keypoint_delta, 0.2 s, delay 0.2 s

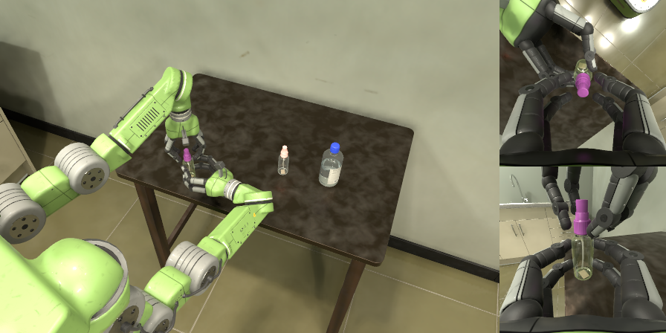R -182 976 868, -82 5 57, 57 0 82, 27, tips 19 -21 146, 18 22 146, -18 21 146, -18 -21 146. L -188 925 882, 0 100 0, -98 0 -21, 33, tips 19 24 147, 18 -24 146, -18 -25 147, -18 25 147. Camera 1074, 0 74 67, 100 0 0

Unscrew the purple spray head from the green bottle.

R500500500508500512491500488t500523490i500466483m500466483r500532486 L505500494506500545494500454i500499500m500500500r500500500
